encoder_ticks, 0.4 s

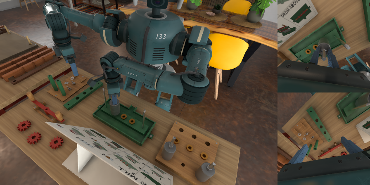R joints 142 78 -124 131 -71 97 -96, 309 -308 1027, 0 0 -100, 54 84 0, 110. L joints 94 5 -91 103 94 -88 43, 342 -64 942, 1 0 -100, -82 -58 0, 27. Torso joints 359. Base. Camera 740 201 1475, -66 -24 -72, -38 92 5
3667,2932,642,3539,1245,3151,959,110,3122,2107,1010,3216,3115,1045,2534,27,359,0,0,2048

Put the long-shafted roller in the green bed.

3666,2933,642,3539,1244,3150,959,110,3171,2113,1056,3211,3171,1011,2528,30,360,0,0,2048
